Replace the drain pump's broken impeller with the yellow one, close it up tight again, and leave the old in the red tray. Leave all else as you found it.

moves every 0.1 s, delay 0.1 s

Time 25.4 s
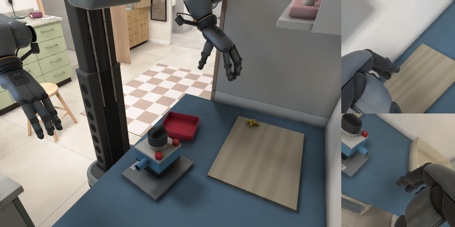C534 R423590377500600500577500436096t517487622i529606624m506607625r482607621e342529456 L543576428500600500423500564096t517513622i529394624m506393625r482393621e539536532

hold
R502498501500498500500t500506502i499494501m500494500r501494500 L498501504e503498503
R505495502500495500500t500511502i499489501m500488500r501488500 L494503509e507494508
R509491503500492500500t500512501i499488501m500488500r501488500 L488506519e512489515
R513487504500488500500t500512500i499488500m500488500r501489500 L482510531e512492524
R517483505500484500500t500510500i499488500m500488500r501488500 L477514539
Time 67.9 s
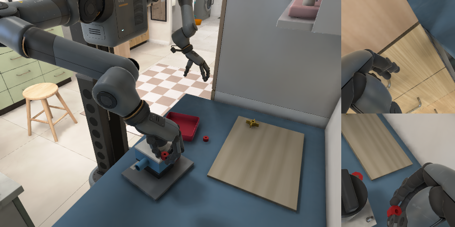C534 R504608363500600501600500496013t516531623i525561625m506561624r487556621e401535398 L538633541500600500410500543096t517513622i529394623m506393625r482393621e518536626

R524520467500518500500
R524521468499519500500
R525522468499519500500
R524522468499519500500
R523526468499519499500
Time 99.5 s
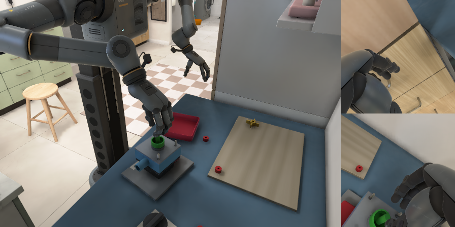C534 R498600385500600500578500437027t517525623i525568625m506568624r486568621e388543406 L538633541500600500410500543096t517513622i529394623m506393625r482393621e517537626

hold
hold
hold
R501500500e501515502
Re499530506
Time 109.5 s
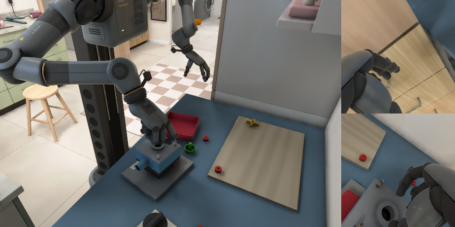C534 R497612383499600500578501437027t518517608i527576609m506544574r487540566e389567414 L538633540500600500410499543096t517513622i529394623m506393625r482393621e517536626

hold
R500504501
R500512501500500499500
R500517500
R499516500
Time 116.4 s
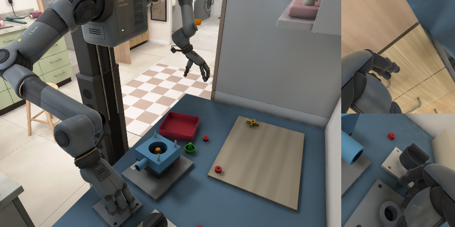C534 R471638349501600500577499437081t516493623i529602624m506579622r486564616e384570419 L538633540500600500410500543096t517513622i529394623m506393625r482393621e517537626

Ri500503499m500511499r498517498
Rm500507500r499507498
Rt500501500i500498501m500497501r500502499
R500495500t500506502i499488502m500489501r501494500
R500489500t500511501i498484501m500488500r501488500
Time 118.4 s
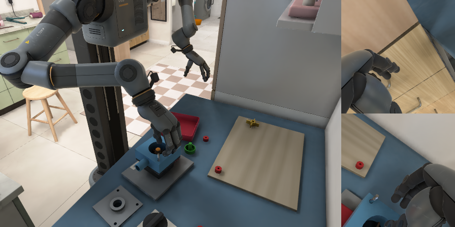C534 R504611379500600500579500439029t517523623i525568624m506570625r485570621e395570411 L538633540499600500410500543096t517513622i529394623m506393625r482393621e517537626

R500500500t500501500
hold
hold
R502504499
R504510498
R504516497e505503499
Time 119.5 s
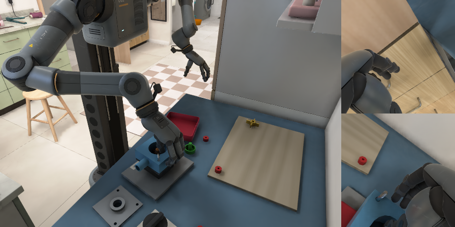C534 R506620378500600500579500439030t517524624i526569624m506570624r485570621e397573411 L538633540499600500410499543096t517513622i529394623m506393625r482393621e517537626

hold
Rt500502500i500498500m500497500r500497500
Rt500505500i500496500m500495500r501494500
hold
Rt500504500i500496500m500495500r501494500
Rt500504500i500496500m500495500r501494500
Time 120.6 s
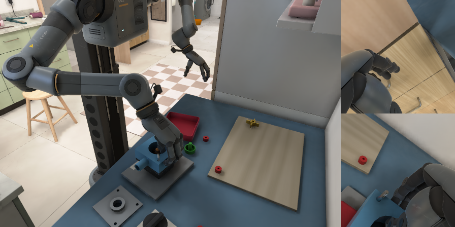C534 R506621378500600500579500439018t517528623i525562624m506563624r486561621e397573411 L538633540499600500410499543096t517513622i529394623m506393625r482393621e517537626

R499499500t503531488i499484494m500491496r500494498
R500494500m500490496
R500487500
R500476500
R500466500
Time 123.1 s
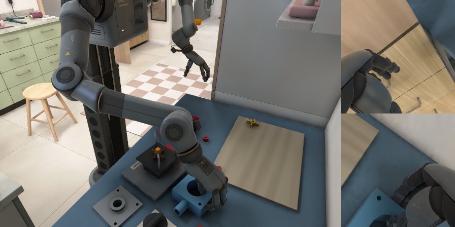C534 R535636353501600500579500439015t517530624i525562624m506562624r486560621e434578407 L538633540499600500410499543096t517513622i529394623m506393625r482393621e517537626

hold
Rt501516495i499492497m500495498r500497499
R500500500t500499500i500499500m500499500r500499500
Ri500501500m500501500r500501500
Rt500499500i500502500m500502500r500502500
Rt500499500i500502500m500503500r500503500
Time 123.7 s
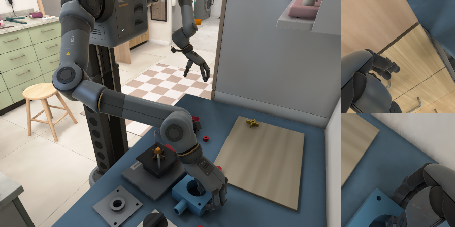C534 R535636354500600500579500439019t517528624i525564624m506563625r486561621e434578407 L538633540500600500410500543096t517513622i529394623m506393625r482393621e517537626

R500499500t500498500i500503500m500503500r500503500
R500495500t500495500i501506500m500505500r499508500
R500489500t500496500i500505500
R500486500t500498500i500502500m500503500e497493495
R500486500r500501500
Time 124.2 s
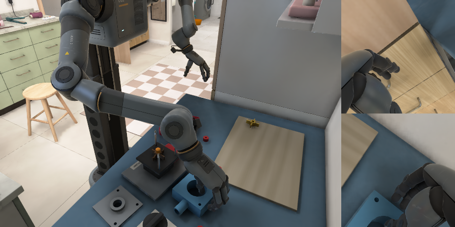C534 R535633353501600500579500439029t517524624i526570624m506568625r485570621e433577406 L538633540499600500410499543096t517513622i529394623m506393625r482393621e517537626

R500491500m500501500
hold
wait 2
Rt500499500i500502501
Rt500492501i501511502m500506501r500495497
Rt499479501i502524502m500518502r502479485
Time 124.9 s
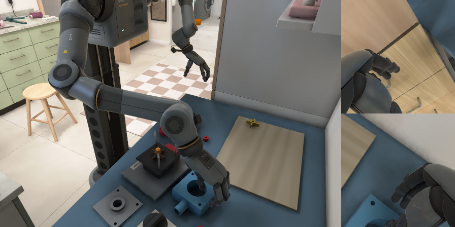C534 R535630353500600500579500439030t517524624i526570625m506570625r485570621e433575405 L538633540499600500410499543096t517513622i529394623m506393625r482393621e517537626

Rt500469499i503527500m500530501r502473468
Rt500472497i502524497m500530499r501477455
Ri501514497r500492465
Rr500498482
Rr500499494
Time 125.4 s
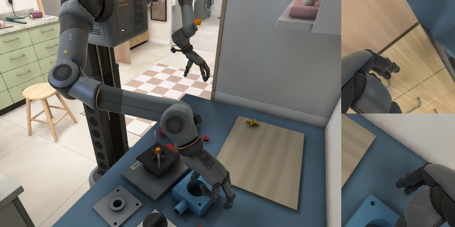C534 R535630353500600500579500439096t517490623i529604624m506604625r487539575e433575405 L538633540500600500410500543096t517513622i529394623m506393625r482393621e517537626

Rr500500496
hold
Rt500501500i500499500m500499499
R500495500t500506502i499494501m500494500
R499489500t500511502i499489501m500489500
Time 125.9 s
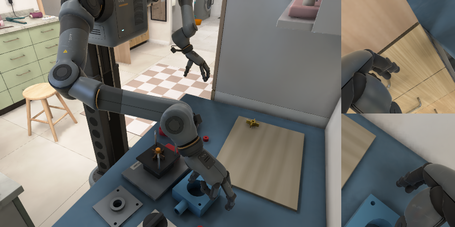C534 R535630354500600500579500439096t517488622i529603624m506606625r487540567e433575405 L538633540500600500410500543096t517513622i529394623m506393625r482393621e517537626

R495479504t500515501i499491499m500488500
R489470509t500513500m500488500
R479468515499501499500t500509500i500495499m500488500
R469473523499501499500t500510500i499490500m500488500
R463481529499501499500t500513500i499488500m500488500
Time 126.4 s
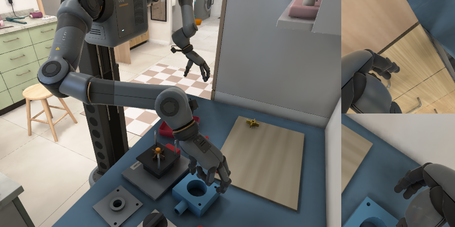C534 R530619357501600499579499438068t517505624i527590625m506589625r487540567e425572403 L538633540499600500410499543096t517513622i529394623m506393625r482393621e517537626

R460488531499500499500i499489500m500488500
R460493532499500499500t500509500i499488500m500488500
R460495533499500499500t500509500i499488500m500488500
R463496531499501499500t500509500i499494500m500495500
R465497529t500502500
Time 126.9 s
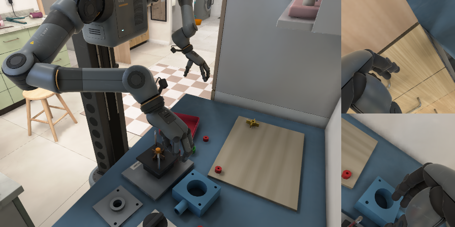C534 R509612374504600497578495438033t517520624i526571625m506570625r487540567e399569408 L538633540499600500410499543096t517513622i529394623m506393625r482393621e517537626

R472498522500500500500t501508498i499493498m500494498r500500498e470493515
R482499513500500500500t500503500i500497500m500498500r500500499e481494510
R492500506t501509498i500496499m500496499
R498500502t499498501i500502501m500501501r500500501
R500500500500500500500t499499500i500501500
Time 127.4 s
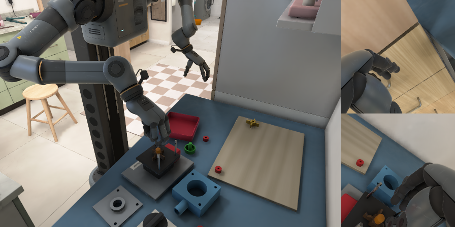C534 R497610384505600496578493437019t517529623i525565624m506565624r487540566e386567415 L538633540500600500410500543096t517513622i529394623m506393625r482393621e517536626

hold
Rm500501500
R500504501
R500510502
R501518502
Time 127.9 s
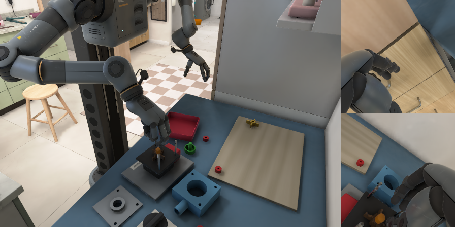C534 R497611384505600496578493437021t516528623i525565624m506565625r487540567e385567416 L538633540500600500410500543096t517513622i529394623m506393625r482393621e517537626

R502525502
R501523502500501500500
R500515501
R499508500
R500503500
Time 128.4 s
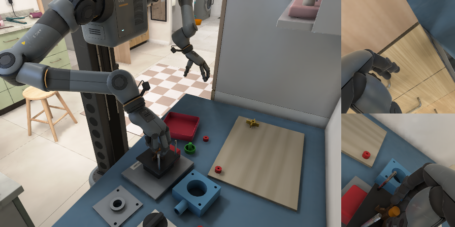C534 R497621385505600496577493437021t516528623i525565624m506566625r487540567e386572418 L538633540499600500410500543096t517513622i529394623m506393625r482393621e517537626

hold
Rt501499501
R500502500
R501501500500497500500
R501501500500493500500
R501501500500490500500
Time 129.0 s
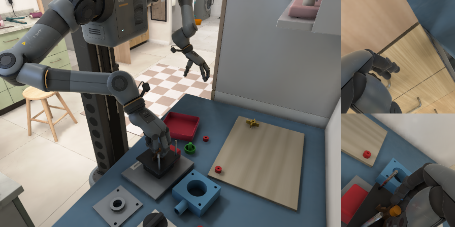C534 R498621385505600496578493438021t516529624i525565624m506566625r487540567e387571418 L538633540500600500410500543096t517513622i529394623m506393625r482393621e517537626

R500500500500490500500
R500500500500490500500e497485493
R500500499500489500500t500499500
R500500499500489499500
R500500499500489499500
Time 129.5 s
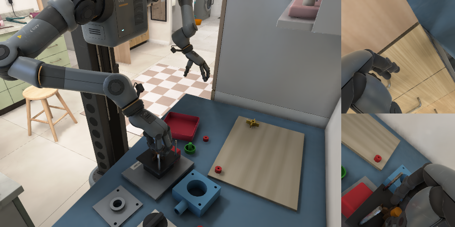C534 R498621385506600497588493454021t518528624i525565624m506566625r487540567e385564414 L538633540500600500410500543096t517513622i529394623m506393625r482393621e517536626

R499500499500489500500
R499499499500487500500t499499500
R500499500500490500500
hold
R500500500t500501500
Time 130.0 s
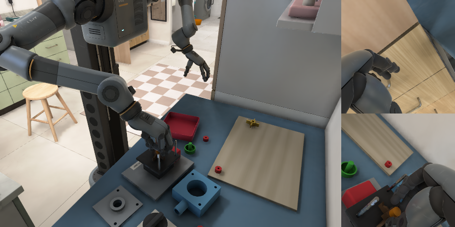C534 R498621385507600498596493473022t517527624i525565624m506566625r487540567e385555410 L538633540500600500410500543096t517513622i529394623m506393625r482393621e517537626

hold
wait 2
Rt500504500i500497500m500496500
Rt500505500i500496500m500495500
Rt500505500i500496500m500495500
Rt500505500i500496500m500495500
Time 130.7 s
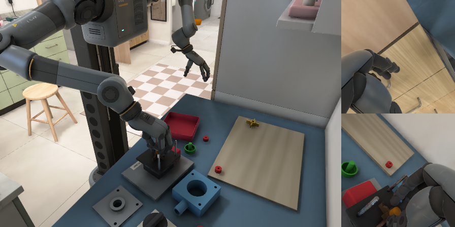C534 R498621385507600498596493473014t517532624i525562624m506562625r487540567e385555410 L538633540500600500410500543096t517513622i529394623m506393625r482393621e517537626

Rt500503500i500496500m500495500
Rt500499500i500496500m500495500
Ri500495500m500497500
Rt500504499i500499500m500498499
Rt502523492i499492497m500491495r500500498
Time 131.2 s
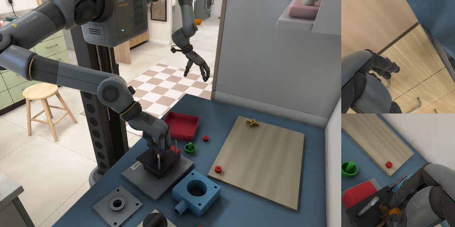C534 R498621385507600498596493473009t517532624i524557625m506557625r487540567e385555410 L538633540500600500410500543096t517513622i529394623m506393625r482393621e517537626

Rt505538482i499485493m500484491r500500497
Rt507543475i498480490m500480488
Rt505535482i499484492m500483491r500500497
Rt505531485i499486494m500485492r500500497
Rt506535482i499484492m500483490r500500497
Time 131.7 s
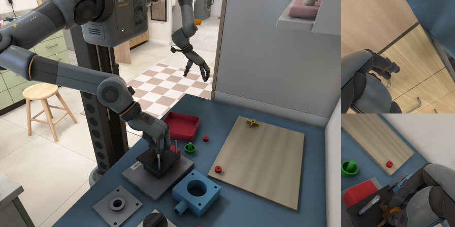C534 R497621385507600498596493473003t516537623i524556624m506556624r487540563e385555410 L538633540500600500410500543096t517513622i529394623m506393625r482393621e517537626

Rt507539478i498481491m500481489r500500497
Rt507541476i498480490m500480488r500500497
hold
Rr500501498
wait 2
Rr500501499
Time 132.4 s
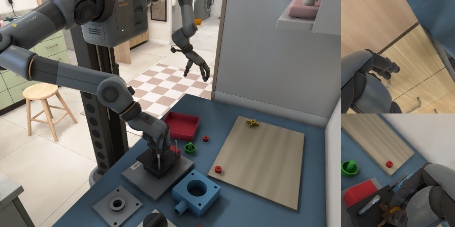C534 R497621385507600498596493473003t516537623i524556624m506556624r487541557e385555410 L538633540500600500410500543096t517513622i529394623m506393625r482393621e517536626

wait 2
R501498500
R501496500
R501494500
R501493500
R501494500
R501494500
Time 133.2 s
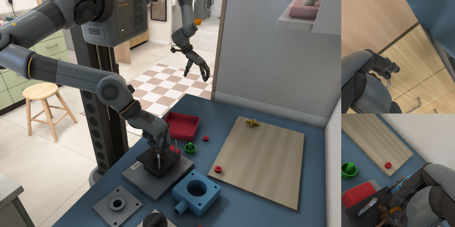C534 R498620385507600498596493473002t516537623i524556624m506556624r487542557e385554410 L538633540500600500410500543096t517513622i529394623m506393625r482393621e517536626

R500494500t507536480i498481491m500481489r500501499
R499495500t506530486i499485494m500485492
R499497501t506529487
hold
Ri499484493
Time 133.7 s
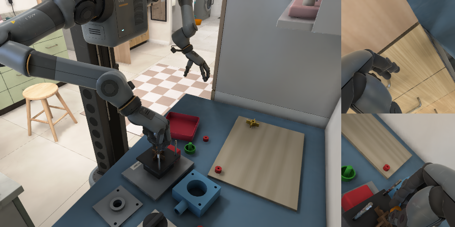C534 R498617385507600498596493474003t518537623i524558624m506556624r486543556e385552409 L538633540500600500410500543096t517513622i529394623m506393625r482393621e517537626

hold
hold
hold
R500496500t501523490i499487495m500490495
R501490500t500519493i499489496m500492496
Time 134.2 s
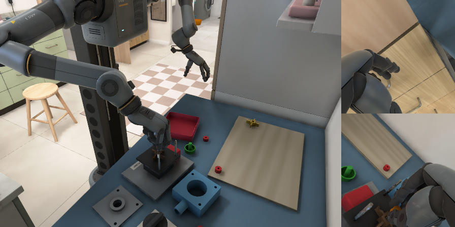C534 R498617385507600498596493473003t519538623i524558624m506555624r486543556e385552409 L538633540500600500410500543096t517513622i529394623m506393625r482393621e517537626

R506480501500501500500t500515494i499491496m500493496
R514473503500503500500t500513495m500494497e508491492
R531480508500506500500t500512496i499492497e524501485
R544493511500509500500t500511497i499493498m500495498e537518483
R551504511500510500500e546535487
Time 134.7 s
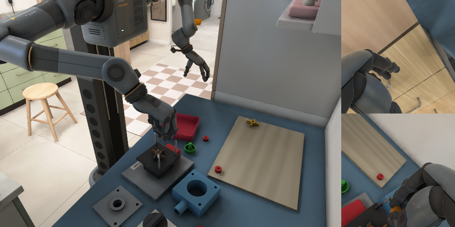C534 R504608387507600498595493469004t517536623i524558624m506556624r486543556e389550406 L538633540500600500410500543096t517513622i529394623m506393625r482393621e517537626

R554513512500511500500t501513496
R554518513500511500500t501515495m500494497
R553520514500510499500i499492497
R552521514500510499500t501514495
R551524513500510500500
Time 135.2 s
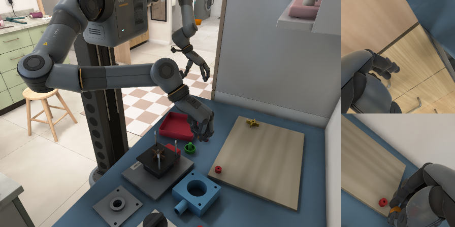C534 R535615393506600497586493449004t517536624i524558624m506556624r486543556e423574404 L538633540500600500410500543096t517513622i529394623m506393625r482393621e517537626

R548529512499510500500
R543535511499509499500
R529538508500506499500
R516539505500503499500
R505531501
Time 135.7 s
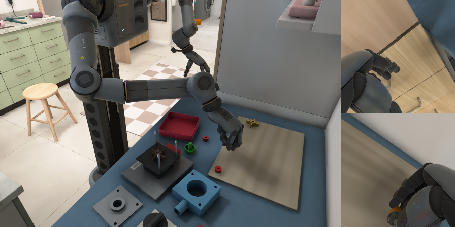C534 R556629399505600496578493438004t517536623i524558624m506556624r486543556e443583412 L538633540499600500410499543096t517513622i529394623m506393625r482393621e517537626

R500519499
R499509499500501500500t500511497i500494498m500495498
Rt500508497i500495498m500496498
Rt500510497i500494498m500495498
Rt501511496
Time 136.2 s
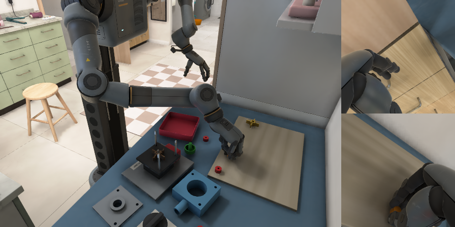C534 R558638399506600495577493436005t517536623i524558624m506556625r486543556e446586416 L538633540500600500410500543096t517513622i529394623m506393625r482393621e517537626

Rt501509497i500495498m500495498
R499502500t500503499i500498499m500498499
Rt500499500i500501500m500501500
Rt500498500i500501500
Rt500498500i500502500m500502500
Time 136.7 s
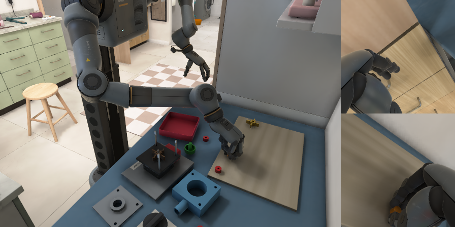C534 R558638399505600495577493436007t516535623i525559624m506558625r486543556e446586416 L538633540500600500410500543096t517513622i529394623m506393625r482393621e517537626

Rt500497500i500502500m500502499
R499500500t500493500i501506500m500507499r500499502
R499495500t500486501i501512500m500513500r500499505
R499487500t500479500i502516500m500517500r500499505e498494493
R495472499t500482500i501516500m500516500r500499505
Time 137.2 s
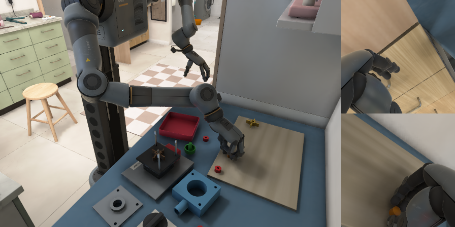C534 R558637399505600495577493436021t517528623i525566624m506566624r487542558e445586416 L538633540500600500410500543096t517513622i529394623m506393625r482393621e517537626

R489461497t500490500i501509500r500499505
R476459494501499501500m500504500r500499505
R465463492
R457470490501500501500
R452477489501500501500
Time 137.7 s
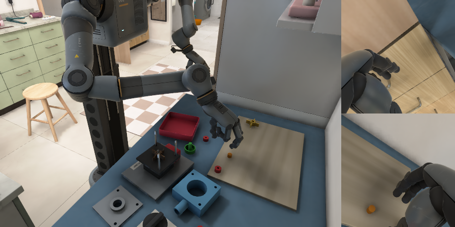C534 R548619397505600496577494437052t516512623i527581624m506581624r487540566e436580409 L538633540499600500410499543096t517513622i529394623m506393625r482393621e517537626

R449483488502500502500
R448486488e450477493
R448488488501500502500
R448489488501500502500
R449489488501500502500
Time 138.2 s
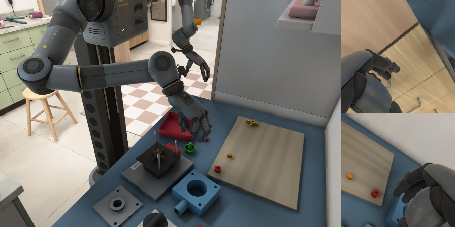C534 R521610391503600498577496437052t516512624i527581624m506581624r487540566e410570405 L538633540500600500410500543096t517513622i529394623m506393625r482393621e517536626

R451490489501499502500
R459494491
R469498493501500501500
R483508495
R495517498
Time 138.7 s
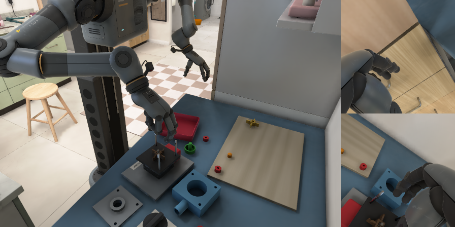C534 R497606386501600500578499437052t516512624i527581624m506581624r487540566e387560411 L538633540500600500410500543096t517513622i529394623m506393625r482393621e517536626

R500519499
R500517500500500501500
R499510500
hold
hold
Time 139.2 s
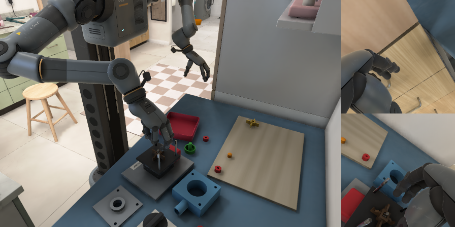C534 R497614385500600500578500437052t516512624i527581624m506581624r487540566e387562412 L538633540499600500410499543096t517513622i529394623m506393625r482393621e517536626

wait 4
R500500500
hold
hold
R500506500
R500513500
